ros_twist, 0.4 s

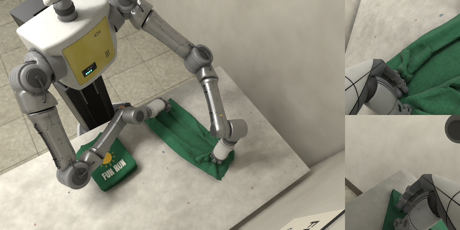R 366 123 29, 7 30 -95, 23 92 31, 21, tips 16 32 134, 25 69 135, 6 69 135, -11 70 132. L 724 107 33, -1 37 -93, -4 93 37, 23, tips 15 -31 135, 25 -70 136, 7 -70 135, -12 -71 131. Base. Camera 748 -370 1165, -25 39 -89, 81 58 3

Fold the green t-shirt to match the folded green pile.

right_twist: {linear: {x: 0.001, y: -0.009, z: 0.039}, angular: {x: 0.00, y: 0.00, z: 0.00}}
right_gripper: {position: 0.030}
right_thumb: {thumb_x: -0.001, thumb_y: -0.009, thumb_z: 0.000}
right_index: {index_x: 0.000, index_y: 0.010, index_z: 0.000}
right_middle: {middle_x: 0.000, middle_y: 0.010, middle_z: 0.000}
right_ring: {ring_x: 0.000, ring_y: 0.009, ring_z: 0.000}
left_twist: {linear: {x: 0.000, y: -0.002, z: 0.043}, angular: {x: -0.14, y: -0.01, z: 0.06}}
left_gripper: {position: 0.030}
left_thumb: {thumb_x: -0.002, thumb_y: 0.007, thumb_z: 0.000}
left_index: {index_x: 0.000, index_y: -0.006, index_z: 0.000}
left_middle: {middle_x: 0.000, middle_y: -0.009, middle_z: 0.000}
left_ring: {ring_x: 0.000, ring_y: -0.011, ring_z: 0.000}
cmd_vel: {linear: {x: 0.000, y: 0.000}, angular: {z: 0.000}}
